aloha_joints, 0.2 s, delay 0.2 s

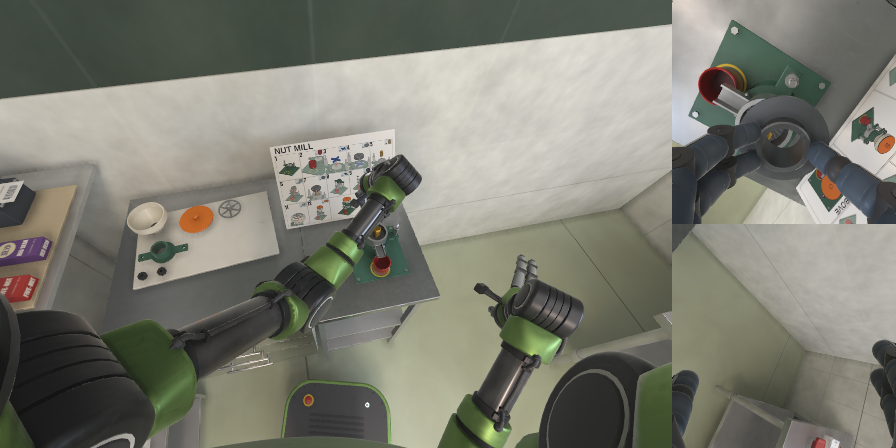R joints 29 -21 141 0 -108 0, 388 -392 246, 69 -38 -62, 55 -30 78, 126, tips 0 -75 146, 12 74 147, -12 74 147. L joints -34 35 67 -38 -91 -109, 619 -64 192, -1 0 -100, 75 66 -1, 33, tips 0 26 145, 12 -25 147, -12 -24 146. Torso joints 825. Base. Camera 104 3 918, 54 4 -84, 7 -100 0
[-0.597, 0.610, 1.176, -0.667, -1.586, -1.907, 0.26, 0.000, 0.026, 0.145, 0.012, -0.025, 0.147, -0.012, -0.024, 0.146, 0.510, -0.360, 2.456, 0.001, -1.893, -0.008, 1.00, 0.000, -0.075, 0.146, 0.012, 0.074, 0.147, -0.012, 0.074, 0.147, 0.825, 0.000, 0.000, 0.000]

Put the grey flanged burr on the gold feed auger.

[-0.645, 0.654, 1.043, -0.673, -1.546, -1.816, 0.15, 0.000, 0.011, 0.140, 0.012, -0.012, 0.143, -0.012, -0.012, 0.143, 0.510, -0.361, 2.457, 0.001, -1.892, -0.007, 1.00, 0.000, -0.075, 0.146, 0.012, 0.074, 0.147, -0.012, 0.074, 0.147, 0.825, 0.000, 0.000, 0.000]
